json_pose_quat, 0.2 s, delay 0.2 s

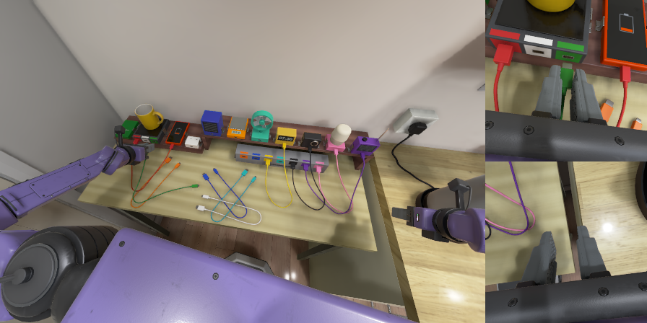R 401 -388 147, 44 4 -90, 11 -99 1, 28. L 459 529 63, 76 9 -65, 12 -99 0, 16. Base. Head 16 57. Camera 117 19 679, 52 15 -84, 28 -96 0
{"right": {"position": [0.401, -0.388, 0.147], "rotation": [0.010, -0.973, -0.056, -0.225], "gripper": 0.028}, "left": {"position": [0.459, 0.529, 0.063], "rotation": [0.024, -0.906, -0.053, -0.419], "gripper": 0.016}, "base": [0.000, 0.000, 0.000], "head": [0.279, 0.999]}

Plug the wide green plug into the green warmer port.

{"left": {"position": [0.471, 0.530, 0.063], "rotation": [0.025, -0.904, -0.053, -0.423], "gripper": 0.001}}
